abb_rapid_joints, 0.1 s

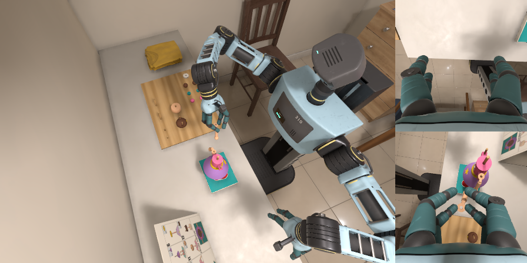R joints 121 43 -92 96 -46 83 -130, 430 -69 280, -7 49 -87, 99 14 0, 11, tips 19 -14 131, 19 14 131, -19 15 131, -19 -14 131. L joints 123 80 -95 113 -73 113 -54, 377 361 211, 0 0 -100, 0 -100 0, 112, tips 19 66 131, 19 -66 131, -19 -66 131, -19 66 131. Torso joints 581. Base. Camera 635 244 945, -16 -43 -89, -92 39 -2
T_ROB_R: MoveAbsJ [120.6,43.2,-92.3,96.2,-45.9,83.2,-130.3], vmax, fine, tool0;
T_ROB_R: g_MoveTo 11.5;
T_ROB_R: Set_thumb [18.6,-14.0,131.0];
T_ROB_R: Set_index [18.6,13.7,131.0];
T_ROB_R: Set_middle [-18.6,14.6,131.2];
T_ROB_R: Set_ring [-18.6,-14.2,130.9];
T_ROB_L: MoveAbsJ [123.0,80.2,-95.1,113.0,-73.5,112.7,-54.1], vmax, fine, tool0;
T_ROB_L: g_MoveTo 111.7;
T_ROB_L: Set_thumb [18.6,66.1,131.0];
T_ROB_L: Set_index [18.6,-66.1,131.0];
T_ROB_L: Set_middle [-18.6,-66.1,131.0];
T_ROB_L: Set_ring [-18.6,66.1,131.0];
Set_torso [580.6];
Set_base [0.0,0.0,0.0];

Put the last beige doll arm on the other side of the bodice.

T_ROB_R: MoveAbsJ [119.9,30.4,-90.9,88.9,-42.4,83.2,-136.0], vmax, fine, tool0;
T_ROB_R: g_MoveTo 11.1;
T_ROB_R: Set_thumb [18.6,-13.6,131.1];
T_ROB_R: Set_index [18.6,13.9,131.1];
T_ROB_R: Set_middle [-18.6,8.0,129.2];
T_ROB_R: Set_ring [-18.6,-8.2,128.9];
T_ROB_L: MoveAbsJ [123.0,80.2,-95.2,112.9,-73.4,112.7,-54.2], vmax, fine, tool0;
Set_base [-0.1,-0.1,0.0];
